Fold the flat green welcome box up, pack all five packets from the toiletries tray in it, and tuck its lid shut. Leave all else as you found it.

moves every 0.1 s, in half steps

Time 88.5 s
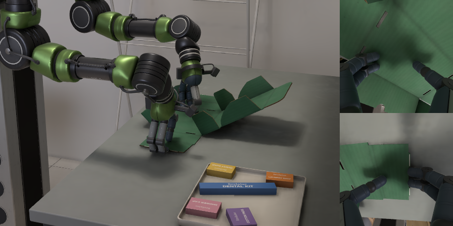C520 R504638562504599511465512407037t500474630i512528632m488528632e417578574 L522635618502600498523498403063t500540639i512460640m488461640e443578681

R503486509i500494499m500494499
R503480511i500493498m500493498 Li500504500
R504474514i500492498m500492498
R506472516i500491497m500491497
R506472521
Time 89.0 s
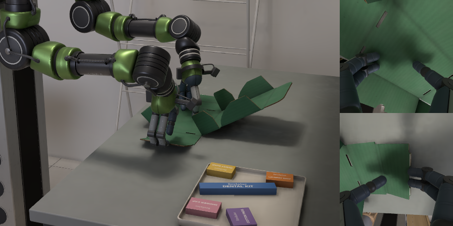C520 R504633563504599511465512407037t500474630i512528632m488528632e417578574 L522636618502600498523498403063t500540639i512461640m488460639e443578681

R508474523i500491497m500491497
R509476526
R509480526i500492498m500492498
R506490521
R504498514 Li500503501
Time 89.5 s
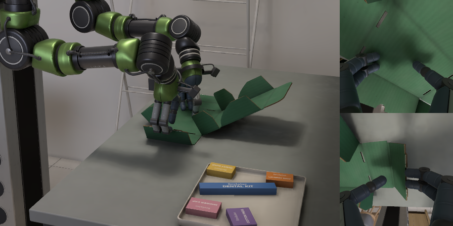C520 R505627566504599511465512407031t500474630i512522629m488522629e416578573 L522636618502600498523497403062t500540639i512461640m488461639e443578681

Rm500497501 Li500503501
Ri500498501
Ri500500502m500500502
Ri500501503m500501503
Ri500502503m500502503 Lm500502503
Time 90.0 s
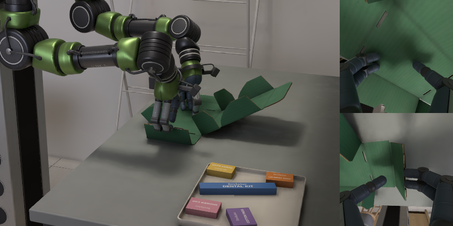C520 R506627567504599511466512407030t500474630i512521629m488521629e417578573 L522636618502600498523497403062t500540639i512461640m488461639e443578681

hold
Ri500501502m500502502
Ri500501501 Li500502502
hold
hold
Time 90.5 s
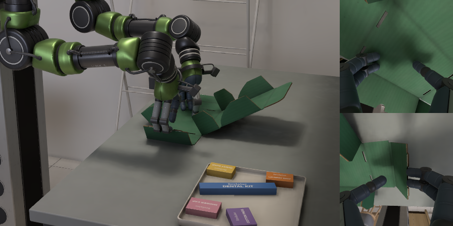C520 R506627567504599511465512407035t500474630i512526631m488526631e417578573 L522635618502600498523497403062t500540639i512461640m488461640e443578681

Lm500503503
hold
R497516491502500499500m500498500
R488534465506500495500 Li500502501
R484552456508500494500
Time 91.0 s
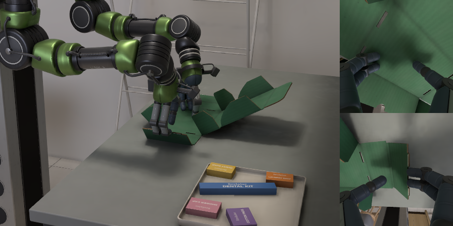C520 R505629565505599512466513407035t500474630i512526631m488526631e416578574 L522635618502600498523497403062t500540639i512462640m488461640e443578681

R488562465i500497500
R495554488i500499500 Lm500502503
R504532507 Li500501501
R507508517498500499500i500501500m500501500
R506494514i500501500m500501500
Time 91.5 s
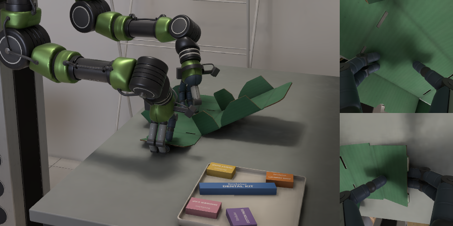C520 R504638562507599515466516407033t500474630i512524631m488524631e417578574 L522635618502600498523497403062t500540639i512462640m488461640e443578681

R503486511i500502500
R503478509501500498500i500501500
R507466519501500496500
R515448534502500494500 Li500500501
R521434550502500494500
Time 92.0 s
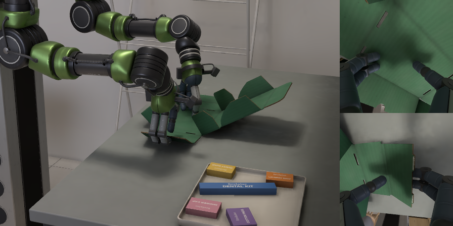C520 R505632566509599515466517407035t500474630i512526631m488525631e415578574 L522635618502600498523498403062t500540639i512462640m488461640e443578681

R523430561500500492500
R526436568502500492500i500499499 Li500500501m500502502
R528444575505500491500 Li500499500
R530456580505498491500
R531468584505498491500
